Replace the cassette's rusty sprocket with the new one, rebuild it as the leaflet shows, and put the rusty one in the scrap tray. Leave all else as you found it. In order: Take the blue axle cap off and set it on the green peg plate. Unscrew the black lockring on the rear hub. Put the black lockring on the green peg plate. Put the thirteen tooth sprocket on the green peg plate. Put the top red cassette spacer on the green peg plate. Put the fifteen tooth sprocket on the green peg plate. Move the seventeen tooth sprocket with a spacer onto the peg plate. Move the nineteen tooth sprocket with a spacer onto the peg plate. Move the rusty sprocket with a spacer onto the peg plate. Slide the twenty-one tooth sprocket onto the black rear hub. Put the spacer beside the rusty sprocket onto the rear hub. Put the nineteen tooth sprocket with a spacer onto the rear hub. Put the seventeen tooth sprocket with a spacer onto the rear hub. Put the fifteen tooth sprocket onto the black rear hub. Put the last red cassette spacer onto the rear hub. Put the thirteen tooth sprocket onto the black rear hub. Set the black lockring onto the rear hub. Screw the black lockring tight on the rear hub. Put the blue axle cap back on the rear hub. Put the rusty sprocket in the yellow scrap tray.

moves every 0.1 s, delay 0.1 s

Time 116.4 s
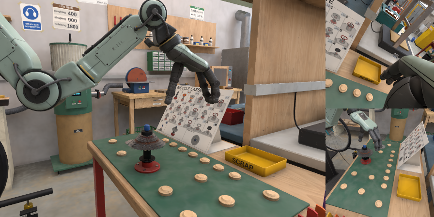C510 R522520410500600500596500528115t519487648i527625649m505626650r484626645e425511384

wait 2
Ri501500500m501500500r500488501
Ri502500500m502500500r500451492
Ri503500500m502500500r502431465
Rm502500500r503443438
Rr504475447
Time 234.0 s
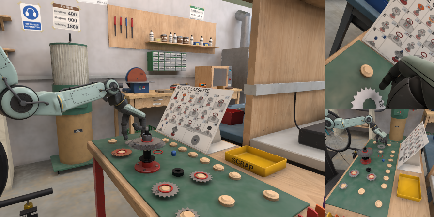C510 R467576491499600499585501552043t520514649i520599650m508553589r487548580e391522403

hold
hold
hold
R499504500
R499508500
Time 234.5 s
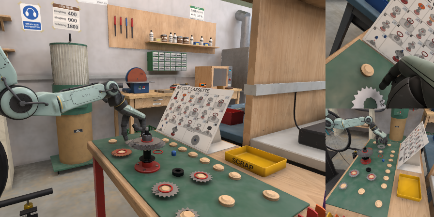C510 R467576491500600500585500552043t520514649i520599650m508553589r487548580e391522403

R499508500
R500506501
R500506500
R500505500
hold
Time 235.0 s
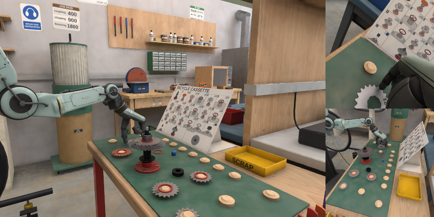C510 R467580491500600500585500552043t520514649i520599650m508553589r487548580e391522403

hold
Rt500502500i500498500
Rt500505500i500495500
Rt500509500i500492500
Rt500511500i500489500
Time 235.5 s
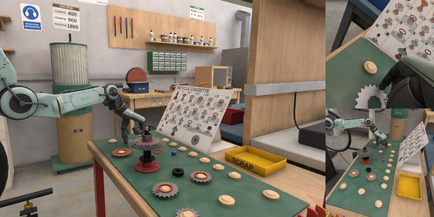C510 R467580491500600500585500552040t520516649i519597650m508553589r487548580e391522403

Rt500502500i501498500
Rt500506499i501493499m500500497r500501497
R500503499t501511498i502488498m500500496r500500496
R500502499m500500496
R499498499m500500496r500500497
R499494499t500512499m500500496r500500497
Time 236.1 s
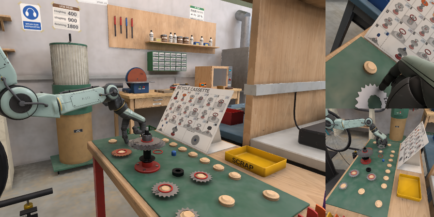C510 R467580491500600500585500552038t520517649i520596650m508553585r487548576e391522403

R500489500m500500496r500500497
R500485500m500500496r500501497
R500476500500501500500m500500496r500501497
R500468500500502500500
R501460498500502500500m500501497r500501497
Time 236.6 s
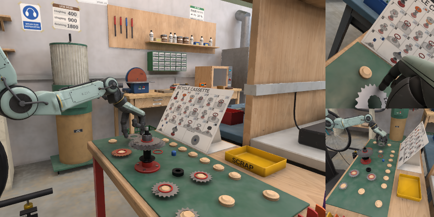C510 R467569491500600500586500551038t519517649i520596650m508553578r487549570e391522403

R503454493500502500500
R505453486500503500500
R507455479499503501500r500502499
R511463470499502501500
R514471462499502500500
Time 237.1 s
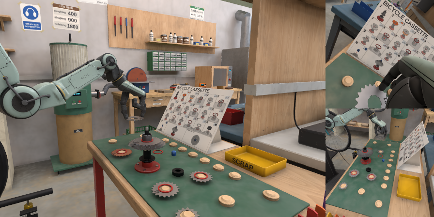C510 R470545481500600501588499547038t519517649i520596650m508554576r487552568e394521403

R514481456499503500500
R515488453500503501500
R516495451500503501500
R517498451499503500500
R516500451499502500500
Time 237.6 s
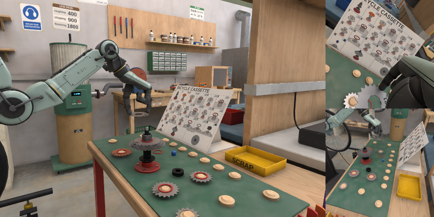C510 R478539455500600501591500542038t519517649i520596650m508554576r487552568e393524393

R515500452499502500500
R515501453499503500500
R515500455499503500500
R513502460499503500500
R510505468
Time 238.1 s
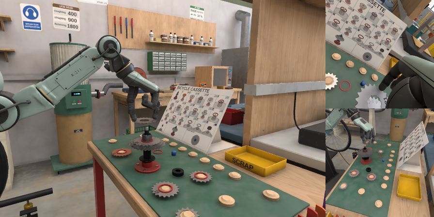C510 R486539430500600500593500538038t519517649i520596650m508554576r487552568e392526384

R507512479
R504518488
R501517495500501500500
R500513499
R500506500
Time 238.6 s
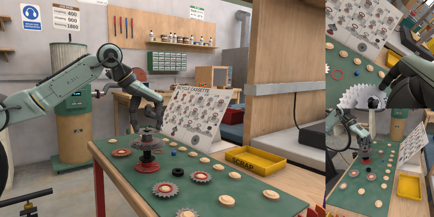C510 R488547424500600500593500537038t519517649i520596650m508554576r487552568e389527381

hold
hold
hold
R499500501
R499501501499501500500
R499502501
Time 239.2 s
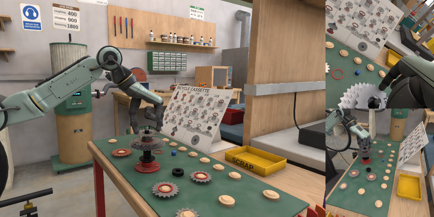C510 R488548424500600500593500536038t519517649i520596650m508554576r487552568e389527381

R499502500
R500503500
R500505500
R500505500
R500505500
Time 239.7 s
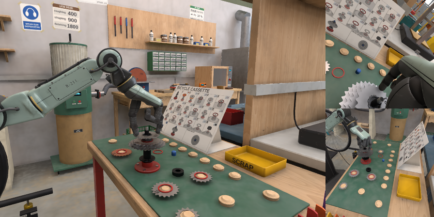C510 R488550424500600499593501536038t519517649i520596650m508554576r487552568e388527381

R500505500
R500505500
R500505500
R500505500
R500505500
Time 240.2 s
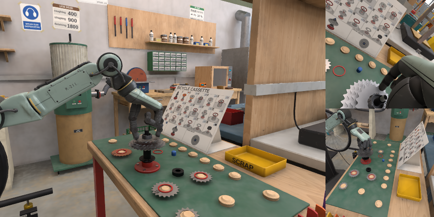C510 R488553424500600499593501536038t519517649i520596650m508554576r487552568e387527381

R500503500
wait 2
R500501500t501511499i501489499r500499500
Rt501506500i501494500m500499505r500498504
Rt500499500i500501500m500499510r500499506
R500500500t500495500i500504500m500501509r500497509
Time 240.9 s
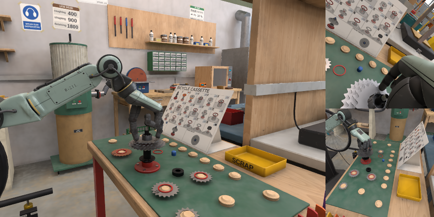C510 R488554424500600499593500536038t519517649i520596650m508553581r487550571e387527380

R500495500i499505500m500500508r500498508
R500487500t500494500r500499506
R500480500t500498500i500501500
R500477500r500500501
R500480500t500501500
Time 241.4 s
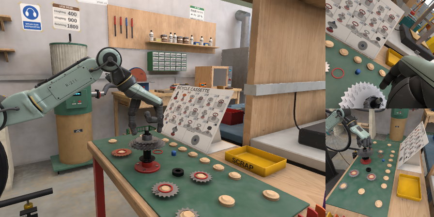C510 R488546424500600499593500536046t519512649i519600650m508553589r487549580e389527381

R500487500
R500494500
R500498500
hold
hold
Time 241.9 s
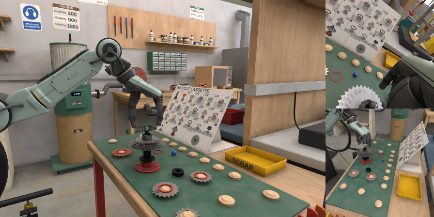C510 R488542424500600499593500536045t519512649i519600650m508553589r487548580e391526382

hold
Rt500497501i500504501
Rt500490501i500512501
Rt500482500i500516500
Rt500480498i500519498
Rt500485498
hold
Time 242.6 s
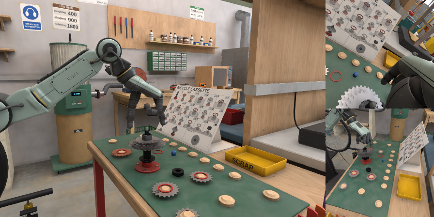C510 R488542424500600499593500536076t519491649i519621649m508553589r487548580e391526382

hold
hold
hold
hold
R495500505501500500500t500508501i500493501
R490501511t500511501i500489501
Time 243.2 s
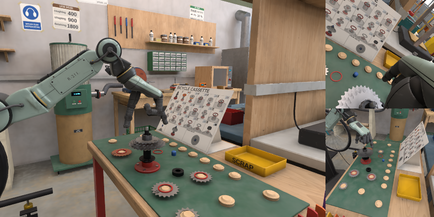C510 R487542425500600500593500536079t519489648i519622649m508553589r487548580e390526382

R483501517501500500500t500512501i500488501
R476501523t500511500i500490500
R470505529501500501500t500511500i500490500
R467509533502499501500t500510500i500490497
R467516532502499501500t500509495i500490491
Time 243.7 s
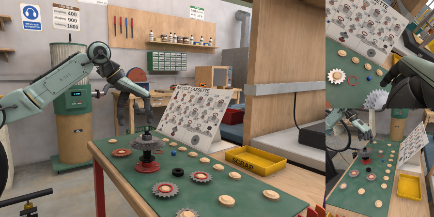C510 R473545439499600502593500536051t519508648i519603649m508553589r487548580e383528382

R470524529503500501500t501511487i501490486
R475533524503500501500t502509485i503491485
R481540519502499501500t501506487i502491490
R487543513502499501500t501506492i501496496
R492543507503500501500t501506496i500497499
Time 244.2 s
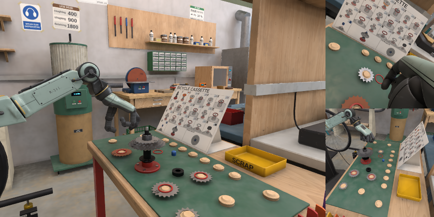C510 R461564451498600505593500537029t521522630i522587631m508553589r487548580e373529378

R497536503t501504498
R499529500502500500500t499497502i500500499
R500521500t500499500i500502500
R500514499501500500500
R501506499
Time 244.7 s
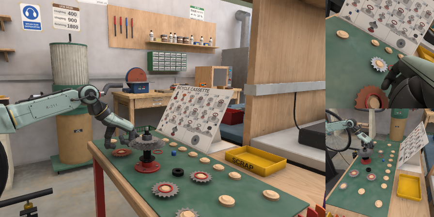C510 R459578452497600508593500537027t522524629i522588630m508553589r487548580e371529376

hold
hold
hold
R499505501
R499510501
R499509500
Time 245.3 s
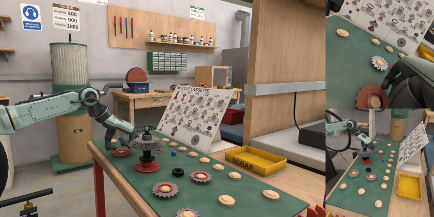C510 R459580452497600508593500537027t522525629i522588630m508553589r487548580e370529376

R499506500
R500503500
hold
hold
Rt500502500i500498500
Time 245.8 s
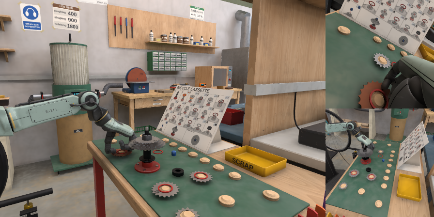C510 R459582452497600508593500537026t522525629i522588630m508553589r487548580e370529375

Rt500506500i500495500
Rt500509500i501492500
Rt500510500
Rt500500499i500499499r500500499
Rt500502498i500497498m500500496r500500496
Ri501496498
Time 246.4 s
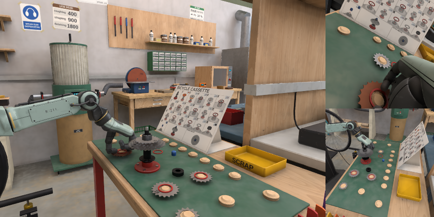C510 R459582452497600508593500537020t522530630i523584631m508553589r487548580e370529375

Rm500500496r500500496
R500497500m500500496r500500497
R500493500m500500496r500500497
R500486500t501501500i500498500m500500496r500501497
R500481500m500500498
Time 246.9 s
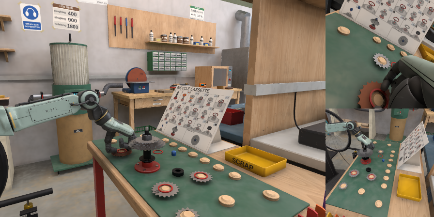C510 R459580452497600508593500537020t522529629i523584630m508553582r487549573e370529375

R500471500m500500501
R501462499t500502499i500497499r500500501
R505455495
R510452490t499503499
R518454484m500500499r500501499
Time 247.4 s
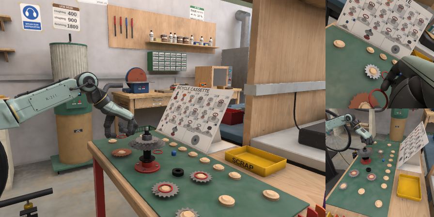C510 R461560451497600509593499537020t523529629i523583630m508553582r487549573e374529378

R524460477t500504499i501496499m500500498
R530470471m500501497r500501498
R534480467t500505499i500495499m500501497r500501497
R535488465m500501497
R534495466r500501498
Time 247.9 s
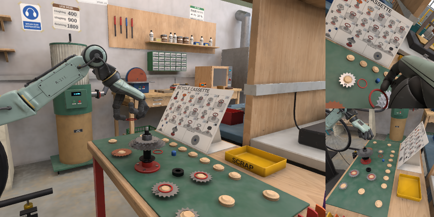C510 R474544438497600509593500537021t522529629i523583631m508554579r487551570e383528381

R529502471i501495498m500500498
R522508477
R513516486
R506521494
R501519498
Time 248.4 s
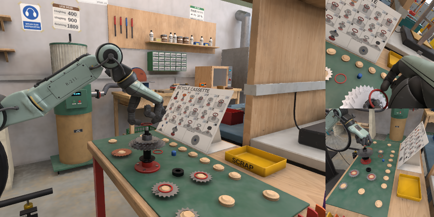C510 R488548423496600508593500537021t522529629i523583631m508554576r487552568e389527380

R500514499
R500507500t500504498r500500499
R500502500500500500500t500503499i500497499m500500502r500499501
Rt500502499m500499503r500499502
Rm500499504r500499503
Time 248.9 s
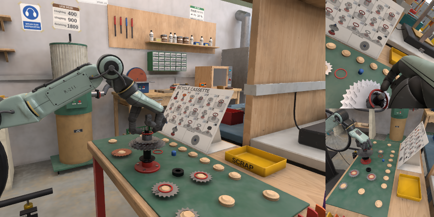C510 R488553423497600508593500537021t522529629i523583631m508554576r487552568e387527379

Rm500499503r500499503
hold
R500500500501500500500
R500500500505500500500
R500501499509500500500m500500501r500500501
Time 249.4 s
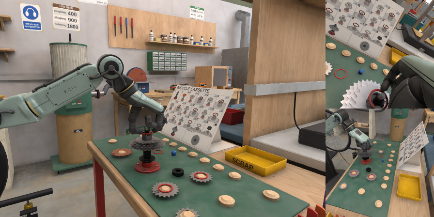C510 R488553423497600509593500537020t522529629i523583631m508552581r487550572e387527379

R499502499
R499503500502500500500
R500504501
R500505500
R500505500
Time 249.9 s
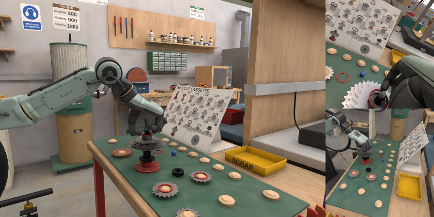C510 R488554423497598517593497537020t522529629i523583631m508552581r487550573e385528378

R500505500
R500506500
R500506500
R500505500
R500505500
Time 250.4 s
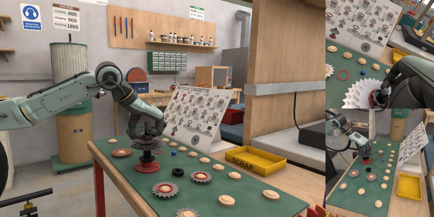C510 R488557423496598517593497537020t522529629i523583631m508552582r487550573e384528377

R500504500
hold
hold
Ri500498499
Rt500501500i500499500
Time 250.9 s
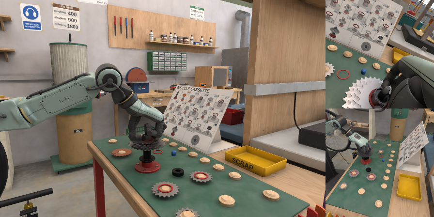C510 R488558423497598517593497537020t522529629i523583631m508552582r487550573e384528377

Rt500499500i500501500
R500500500
R500496500t500498500i500502500
R500489500t500498500
R500480500t500497500i500504500m500500503r500499503
R500474500m500500505r500499505
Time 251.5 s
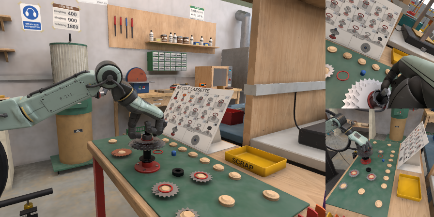C510 R488554423497598517593497537024t522526629i522586631m508552582r487550574e385528378

R501474500m500500506r500499505
R501477500500500501500
R500483500m500500503r500500502
R500489500r500500501
R500494500
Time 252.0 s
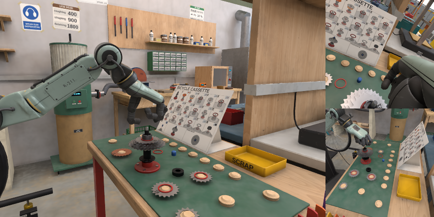C510 R488543423496598517593497537027t522525629i522588631m508552589r487549579e390527379

hold
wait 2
Rt500499501i499501502
Rt501494510i498508511
Rt500481519i497522518
Rt498470517i498528514
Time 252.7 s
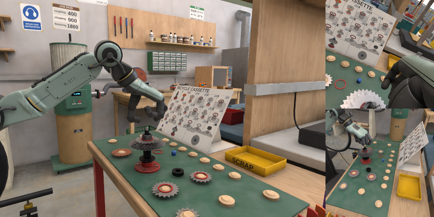C510 R488542423496598517593497537030t522523632i521592636m508552589r487549579e390527379

Rt499472508i500521506
Rt498484500
Rt498493499i500506499
Rt498497499i500504499
hold
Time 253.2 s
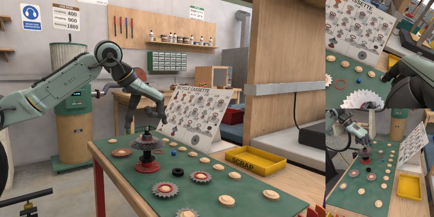C510 R488542423496598517593497537082t519488648i520625649m508552589r487549579e390527379

Rt500499500
R501497499t500507501i500496501
R502492497t500511501i500492501
R505490489499500499500t500512501i500490501
R509494478498500499500i500491500
R513498468497500500500t500506500i500491500
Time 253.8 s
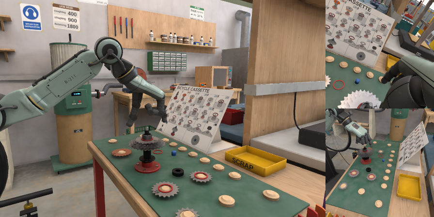C510 R490539420497599516593497537066t519498649i520615650m508552589r487549579e392526378

R517501459496500500500i500490500
R519507455496499499500t500502498i500490500
R519514454496499499500t500505499i500490500
R517523458496500499500t500508500i500494500
R514533465495500499500t500510500i500495500
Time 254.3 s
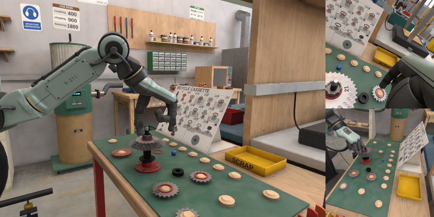C510 R499544396498600510592499538050t519506648i520599650m508552589r487549579e397525373

R510540474495500499500t500506500i500496500
R507544483496500498500t500505500
R504543491496500498500t500504500
R501537497496500499500t500503500i500497500
R500528501497500499500t500507500i500492500m500500498r500500498
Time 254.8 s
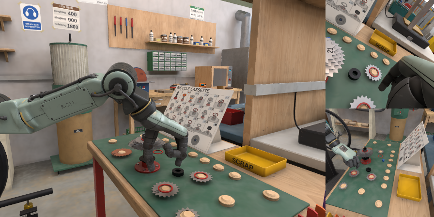C510 R504566384499600502592500538038t519516648i520594650m508552589r487549579e394526372

R499519501t500501500i500501500m499500500r500500501
R499511501499500499500m500500501r500500501
Rt500498500
R500501500
hold
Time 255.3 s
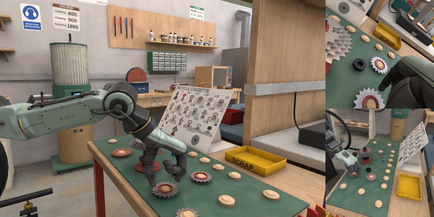C510 R504573385500600500592500539036t519518648i520594650m508552590r487549580e393526372

hold
hold
R500505501
R500509501500501500500
R500509501
R500506501
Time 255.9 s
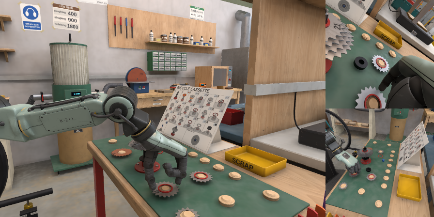C510 R504576385500600500593500538037t519518648i520594650m508552590r487549580e393526372

R500506500
R500505500
hold
R499504500
Rt500503500i499499500
Rt500506500i500495500
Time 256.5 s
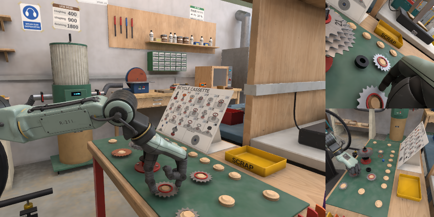C510 R504578385500600500593500538036t519518648i519594650m508552590r487549580e392526372

Rt500509500i500492500
Rt501512500i501488500
R500504500t501503500i501497500
Rt501510499i501491499m500500497r500500497
Rt501517497i502484497m500499496r500500496
Rt501519496i502482496
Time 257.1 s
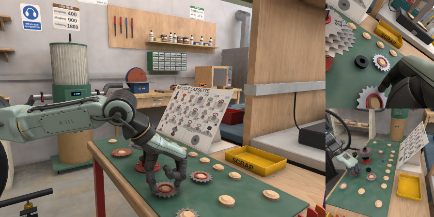C510 R504577385500600500593500538032t519521649i519591650m508552587r487549577e392526372

R500500500m500500496r500500497
R500496500m500500496r500500497
R500489500i503482497m500500496r500500497
R500483500t502519497m500500496r500500497
R500475500m500500496r500501497
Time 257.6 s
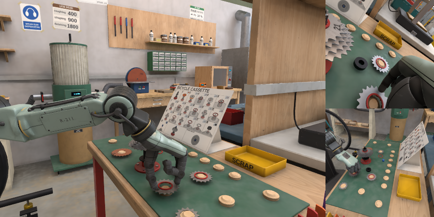C510 R504573385500600500593500538032t519521649i520591650m508552581r487549572e393526372

R499466501
R498458505m500501497r500501497
R496453510
R493454519
R489458527m500501499r499502499
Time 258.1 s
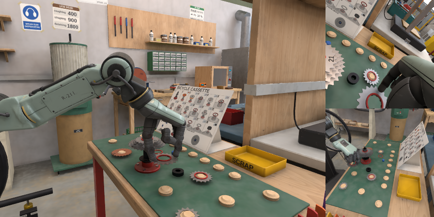C510 R502551390500600500593500538032t519521649i520591650m508553577r487550568e396525373

R485467536
R483477543
R482487546500501501500
R482494546
R483499540501500500500
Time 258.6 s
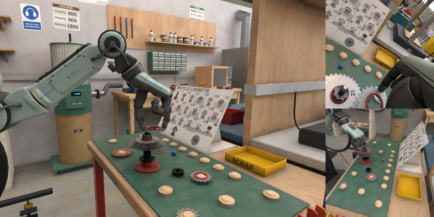C510 R493539413500600499593500537032t519521649i520591650m508554576r486552568e395525380

R486504533
R491511522
R495518513
R498518505
R499513501
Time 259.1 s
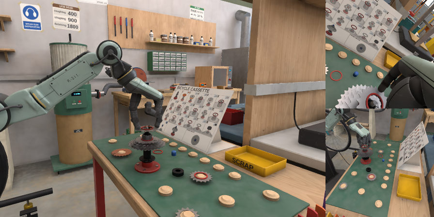C510 R488545424500600500593500537032t519521649i520591650m508554576r486552568e391526382

R500506500
hold
hold
R500500499
R500501499500501500500
hold
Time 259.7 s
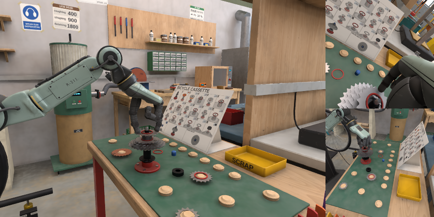C510 R488548424500600500593500536032t519521649i520591650m508554576r486552568e389527381

R499502500500501500500
R500503500
R500504500
R500504500
R500505500
